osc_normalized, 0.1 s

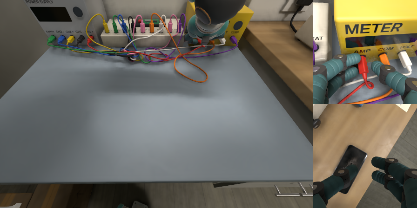R 450 -420 236, 15 -31 -94, -51 -84 20, 19, tips 0 -19 146, 12 18 147, -12 17 147. L 613 52 43, 79 8 -61, 17 -98 9, 16, tips 0 18 145, 12 -14 146, -12 -17 147. Base. Head 23 53. Camera 176 28 236, 55 23 -80, 39 -92 0

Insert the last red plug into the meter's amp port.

[0.000, 0.000, 0.000, 0.000, 0.000, 0.000, 0.69, 0.000, 0.000, 0.000, 0.000, 0.000, 0.000, 0.000, 0.000, 0.000, -0.023, -0.002, 0.028, 0.000, 0.000, 0.000, 0.69, 0.000, 0.000, 0.000, 0.000, -0.008, 0.001, 0.000, 0.000, 0.000, 0.000, 0.000, 0.000, 0.000, 0.000]
